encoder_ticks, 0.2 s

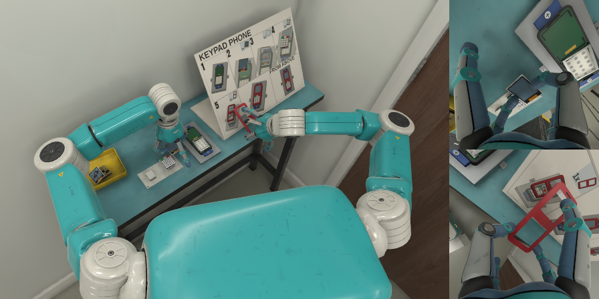R joints 67 53 -56 130 -131 85 -30, 470 -133 69, 58 20 -79, 42 -90 8, 42, tips 0 -27 122, 75 0 121, 0 28 123, -75 0 121. L joints 77 42 -59 98 -97 99 8, 470 138 37, 0 0 -100, 47 -88 0, 31, tips 0 23 111, 87 0 116, 0 -22 112, -87 0 116. Torso joints 341. Base. Camera -126 124 855, 56 -15 -82, -20 -98 4
2815,2649,1408,3524,562,3010,1704,42,0,-27,122,75,0,121,0,28,123,-75,0,121,2923,2521,1372,3166,947,3172,2140,31,0,23,111,87,0,116,0,-22,112,-87,0,116,341,0,0,2048

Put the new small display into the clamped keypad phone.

2814,2649,1408,3524,562,3009,1703,27,0,-11,115,75,0,122,0,3,112,-75,0,122,2959,2439,1353,3042,931,3162,2094,27,0,21,110,89,0,114,0,-20,111,-92,0,113,341,0,0,2048
